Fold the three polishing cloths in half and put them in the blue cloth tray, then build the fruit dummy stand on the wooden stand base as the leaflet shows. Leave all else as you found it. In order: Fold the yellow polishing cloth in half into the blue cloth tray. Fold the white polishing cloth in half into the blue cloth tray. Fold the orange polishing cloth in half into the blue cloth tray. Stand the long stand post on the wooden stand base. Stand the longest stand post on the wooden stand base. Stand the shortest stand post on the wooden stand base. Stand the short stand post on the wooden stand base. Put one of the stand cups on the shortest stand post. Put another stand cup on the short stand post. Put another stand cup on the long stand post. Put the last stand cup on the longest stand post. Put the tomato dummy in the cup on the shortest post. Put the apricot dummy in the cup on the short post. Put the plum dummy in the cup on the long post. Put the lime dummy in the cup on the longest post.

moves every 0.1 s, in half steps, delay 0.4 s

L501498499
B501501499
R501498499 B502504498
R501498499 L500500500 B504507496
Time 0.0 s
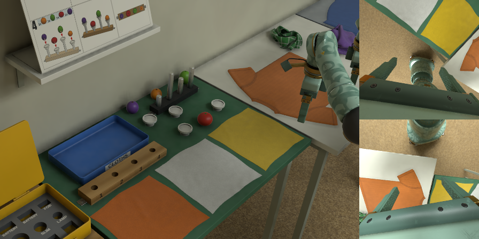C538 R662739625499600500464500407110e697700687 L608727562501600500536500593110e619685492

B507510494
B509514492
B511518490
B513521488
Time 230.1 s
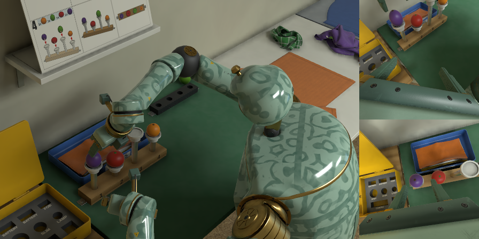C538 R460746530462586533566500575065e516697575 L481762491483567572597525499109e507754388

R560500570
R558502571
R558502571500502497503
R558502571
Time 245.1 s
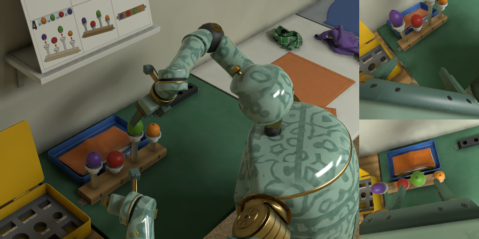C538 R487739558463587533566500575088e534695607 L481762492483567572597525499109e508754388

R574496550498490489500
R573498553498488489505
R571500552498488486500
R562502549498490486500
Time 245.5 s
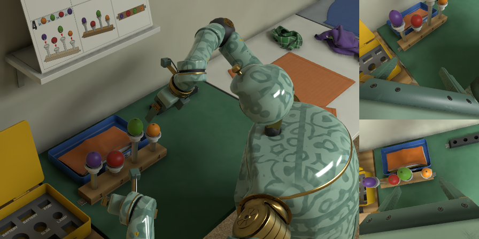C538 R501736564464588531563499577103e543693613 L481762492483567572597525499109e508754388

R551500540499492490500
R541500531499496493500
R523500517499498496500
R508500506
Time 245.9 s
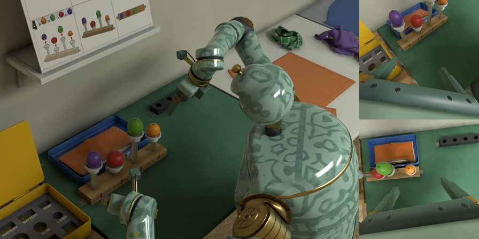C538 R515736575469591527556495583108e559697624 L481762492483567572597525499109e508754388

hold
hold
hold
hold
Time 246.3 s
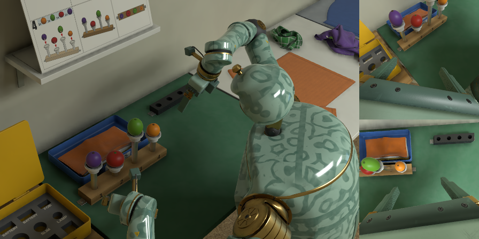C538 R522736580472593525553494585108e570700629 L481762492483567572597525499109e508754388

hold
hold
hold
hold
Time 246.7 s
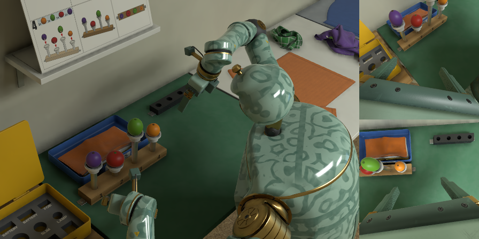C538 R522736580472593525553493585108e570700629 L481762492483567572597525499109e508754388

hold
hold
hold
hold
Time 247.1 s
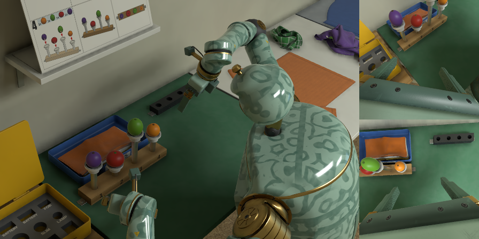C538 R522736580472593525553493584108e570700629 L481762492483567572597525499109e508754388

done
